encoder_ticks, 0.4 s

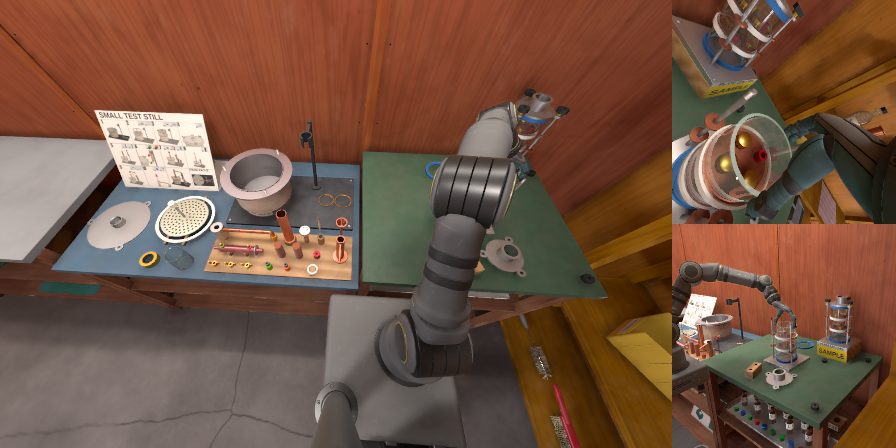R joints -6 31 -37 82 -22 57 64, 489 -275 194, -14 -7 -99, 17 -98 5, 81, tips 14 -16 100, 18 91 104, 4 86 105. Torso joints 508. Base. Camera 9 163 667, 54 3 -84, 6 -100 0
1984,2406,1631,2980,1794,2691,2772,81,14,-16,100,18,91,104,4,86,105,508,0,0,2048

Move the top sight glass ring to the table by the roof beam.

1986,2405,1632,2971,1796,2701,2767,81,13,-15,100,18,93,102,4,93,103,508,0,0,2048
